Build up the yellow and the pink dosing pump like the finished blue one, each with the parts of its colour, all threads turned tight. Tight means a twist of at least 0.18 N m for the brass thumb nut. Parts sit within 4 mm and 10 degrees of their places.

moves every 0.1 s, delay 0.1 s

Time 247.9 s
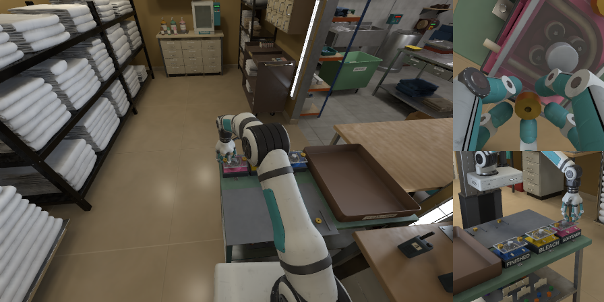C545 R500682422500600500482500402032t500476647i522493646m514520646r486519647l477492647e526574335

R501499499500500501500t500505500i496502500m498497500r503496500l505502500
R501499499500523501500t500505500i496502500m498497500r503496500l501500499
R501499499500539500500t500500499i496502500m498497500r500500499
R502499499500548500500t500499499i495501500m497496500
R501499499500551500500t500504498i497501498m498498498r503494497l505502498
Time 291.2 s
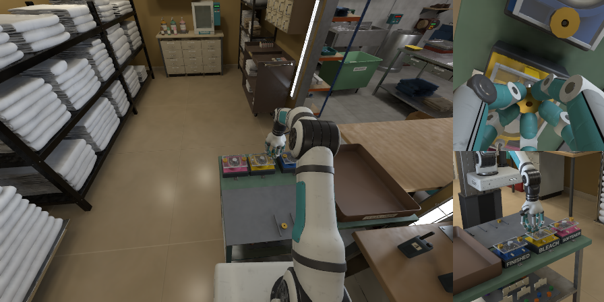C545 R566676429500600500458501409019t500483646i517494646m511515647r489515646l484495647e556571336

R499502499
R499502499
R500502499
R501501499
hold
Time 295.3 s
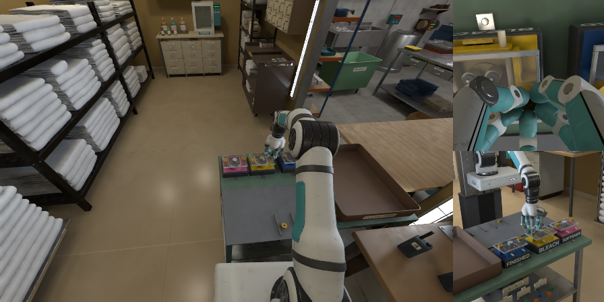C545 R566679430500600502546501411012t500487644i515495645m509512645r491511645l487495645e556572337

R501504500500529500500t500492502i504499501m503504501r497504501l495499501
R501504499500515500500t500489503i508498502m505508502r495508502l491497502
Rt500491502i509498502m506508502r494508502l490496502
Rt500495501i508498502m506508502r494508503l490496502
Ri503499500m503503501r497504501l496498501
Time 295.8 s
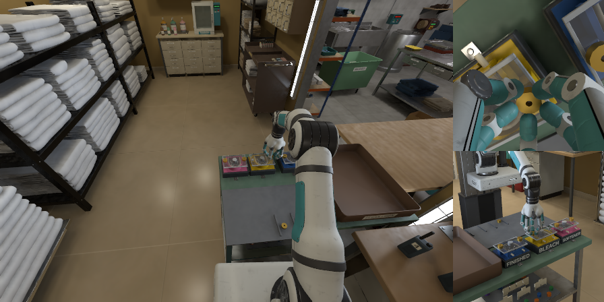C545 R566680429501600502513501401030t500477646i522493646m513519646r487518646l479493646e556573337

Rm501500500r500501500l499500500
Rm499499500r501499500
hold
R500499498l501500500
hold
hold
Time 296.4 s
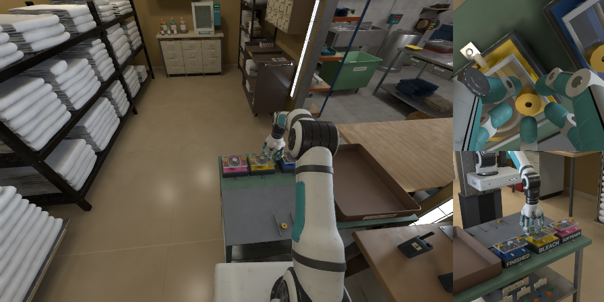C545 R566680429501600502513502401033t500476647i523492646m514520647r486520647l476492647e556572337

R500499499500489500500
R501500500500475500500
R501500500500462500500
R501500499499453500500
R501500499499450500500
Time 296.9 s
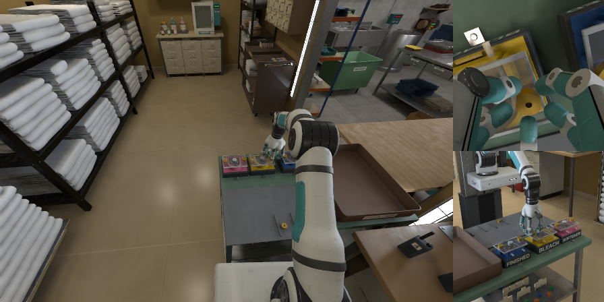C545 R566680429500600502546501411032t500476647i523492646m514520647r486520647l477492647e556572337

R501500499500449500500
R501500499500449500500
R500499499500449500500
R500500500500448500500
R501500500500448499500
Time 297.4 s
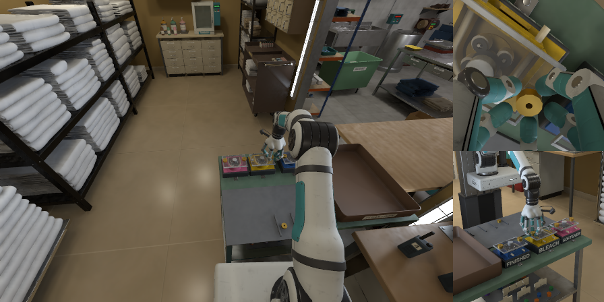C545 R566681429500600501600500499032t500476647i523492646m514520647r486520647l477492647e556573337

R501500499500449499500
R500499499500449500500
R500499499500448500500
R501499499500448500500
R501499499500449500500
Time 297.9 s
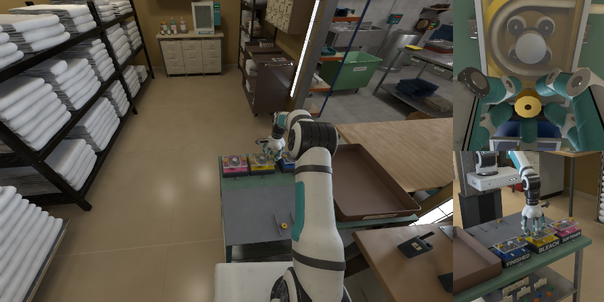C545 R566681429500600500555500583032t500476647i523492646m514520647r486520647l477492647e556574338

R500499499500449500500
R500499499500449500500
R500499499500449500500
R501499499500448500500
R501499498500448500500
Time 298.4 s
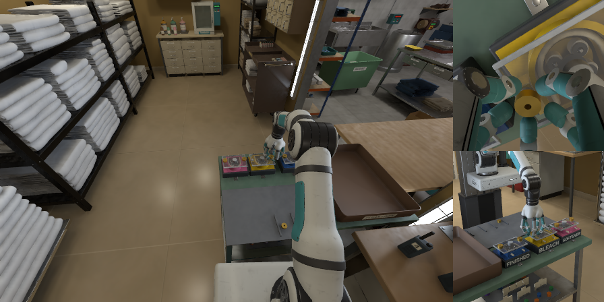C545 R566681429500600500461500592032t500476647i523492646m514520647r486520647l477492647e556574338

R501499498500449499500
R500499499500449499500
R500499499500449500500
R500499499500449500500
R501499499500448500500
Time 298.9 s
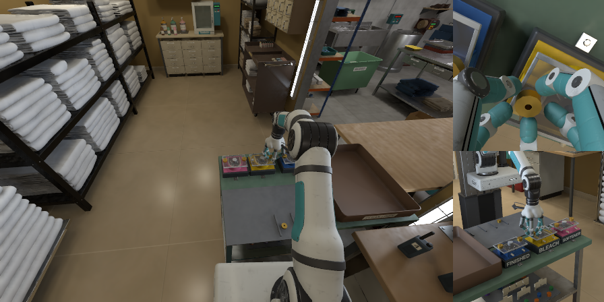C545 R566681429500600500402500518032t500476647i523492646m514520647r486520647l477492647e556574338

R500499499500448500500
R500499499500449500500
R500499499500449500500
R501499499500449500500t500501500m500499500r500499500
R501499499500456500500t500504500i497501500m498497500r503496500l504501500
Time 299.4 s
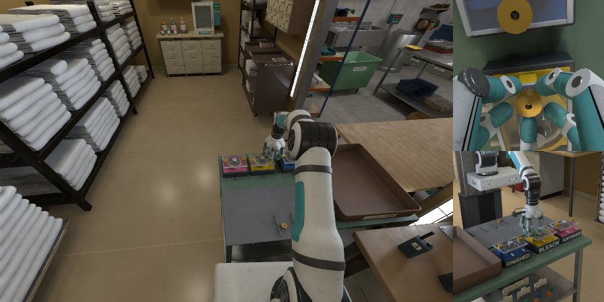C545 R566681429500600500431500428032t500476647i523492646m514520647r486520647l477492647e556574338

R501499499500466500500t500505500i496501500m497496500l505502500
R500499499500488500500t500505500i496501500m497496500r503496500l505502500
R500499499500513500500t500505500i496501500m497496500r503495500l505502500
R501499498500532500500t500501500i496502500m497496500r501499500l505502500
R501499498501544500500t500500499i496502500m500500499l506502499
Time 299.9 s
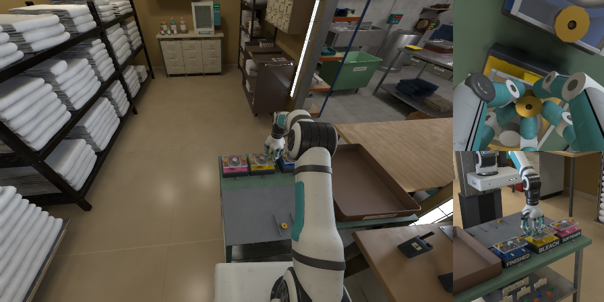C545 R566681429500600500448500414022t500481647i519493647m512516647r489516648l482495647e556574338

R501500499501550500500t500504499i498501499m497497498r503495498l504501498
R500500499500552500500t500507497i494503496m495494496r506491495l509501495
R500500499500552501500t500510495i489504493m492490493r509487492l513502492
R501499499500552501500i488505493m491490493l514502492
R501499499500552500500
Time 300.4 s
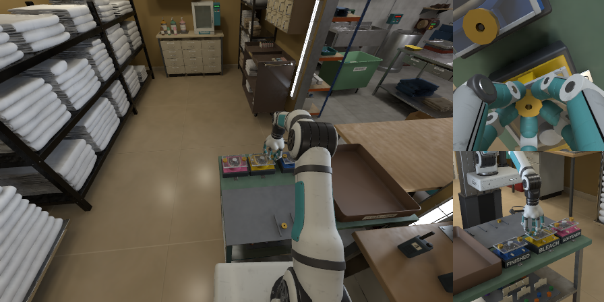C545 R566681429500600500400500493019t500482646i518493646m511514646r490515647l483496647e556574338

R500499499500551500500i489505494
R500499499500551500500l513501493
R500499499500552500500
R500499499500552500500
R500499499500551500500
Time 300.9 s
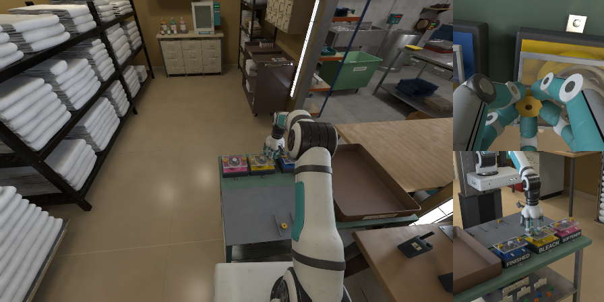C545 R566681429500600500440500580019t500482646i518493646m511514646r490515647l483496647e556574338

R500499499500551500500
R500499499500552500500
R500499499500552500500
R500499499501552500500
R500499499501552500500i489506494m492491494l514500493
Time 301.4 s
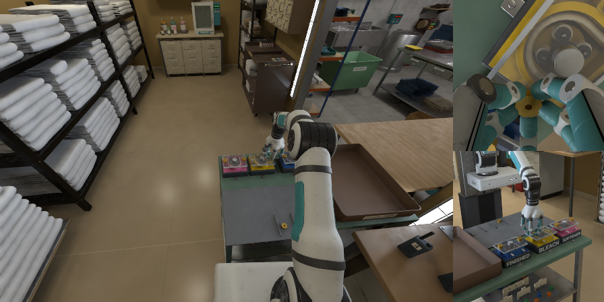C545 R566681429501600500534500594019t500482646i517493646m511514646r489515647l483495647e556574338

R500499499500551501500
R500499499500551501500
R500499499500552500500
R500499499500552500500
R500499499501551500500
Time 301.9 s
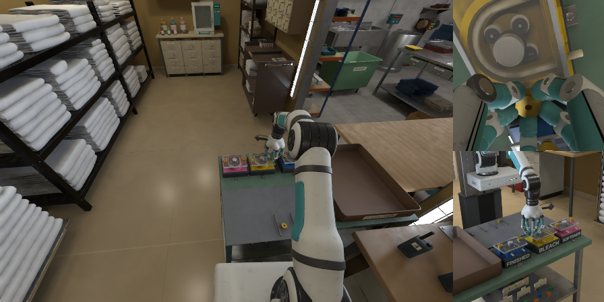C545 R566681429500600500595500532019t500482646i518494646m511514646r489514647l483495647e556574338

R500499499501551500500
R500499499500552500500
R501499499500552500500
R501499499500552500500
R500499499500552500500
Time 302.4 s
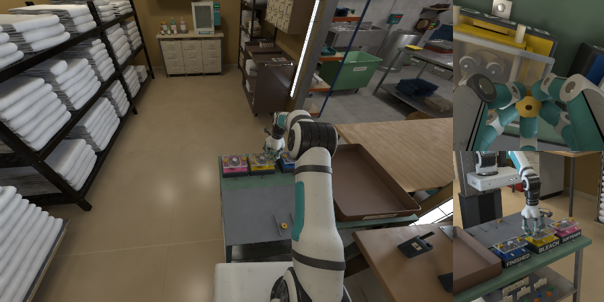C545 R566681429500600500579500438019t500482646i518494646m510514646r489514647l483495647e556574338

R500499499500547500500t500505498i494503497m495495497r505494496l508500496
R501499499500537500500t500501500i499500500m500499500r500499500l501500500
R501499499500525500500t500499500i501500500m500501500r499500500l499500500
Rm500501500r499500500
R500500499500502500500t500499499i501500499m500501499r500500499l500499499
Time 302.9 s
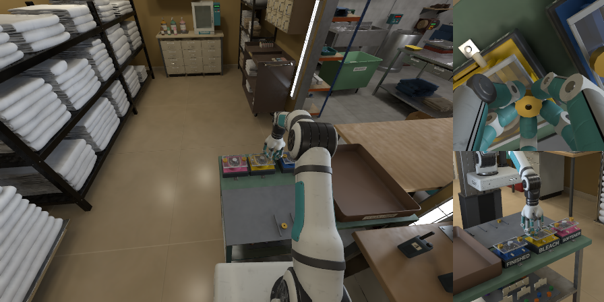C545 R566681429500600500513500401022t500481647i519493647m511515647r488516648l482495647e556574338

Rr500501499l499499499
Rt500495500i505499500m503504500r498504500l496498500
Rt500496500m503504500r497504500l496498500
Ri503499500m502503500
R501499499501499500500t500499500
